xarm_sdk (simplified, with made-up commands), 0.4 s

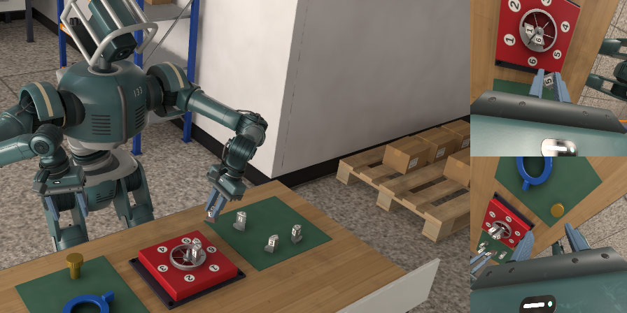R 412 -284 211, 11 19 -98, -56 -80 -22, 62. L 507 87 151, -14 -28 -95, -99 -5 16, 19. Base. Camera 1562 -747 1071, -67 57 -48, 60 79 10
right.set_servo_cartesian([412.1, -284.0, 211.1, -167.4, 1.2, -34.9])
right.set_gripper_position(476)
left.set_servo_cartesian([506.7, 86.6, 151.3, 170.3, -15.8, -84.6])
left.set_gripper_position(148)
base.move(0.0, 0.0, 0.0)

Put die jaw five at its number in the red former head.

right.set_servo_cartesian([412.0, -283.9, 211.1, -167.4, 1.2, -34.9])
left.set_servo_cartesian([508.7, 45.3, 150.3, 173.0, -23.6, -101.6])
left.set_gripper_position(1)
base.move(-0.2, 0.1, 0.0)
